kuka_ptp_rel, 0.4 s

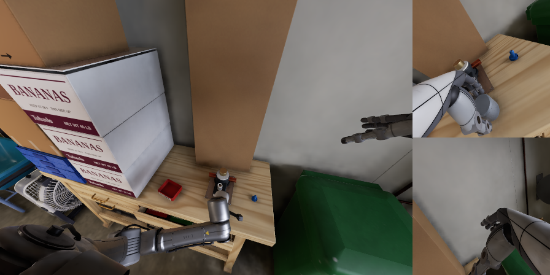R joints 38 65 4 130 -125 88 -77, 571 -254 564, 53 60 -60, 77 -64 4, 104, tips 9 -10 133, 25 112 135, 7 113 135, -11 113 131. L joints 14 19 -57 105 -13 -82 70, 503 66 42, -1 0 -100, -99 -11 1, 64, tips 12 -11 134, 26 -91 135, 7 -91 136, -11 -45 68. Torso joints 898. Camera 136 27 789, 74 26 -62, 33 -94 0

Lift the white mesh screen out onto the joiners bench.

L: PTP_REL {A1 0.83, A2 -0.16, A3 1.32, A4 4.68, A5 1.19, A6 -4.93, A7 -2.19}
L: GRIP(74.2)
L: SET_thumb({thumb_x -1.1, thumb_y 6.6, thumb_z 0.0})
L: SET_index({index_x 0.0, index_y -6.8, index_z 0.7})
L: SET_middle({middle_x 0.0, middle_y -6.5, middle_z 0.7})
L: SET_ring({ring_x 0.0, ring_y 0.3, ring_z 1.4})
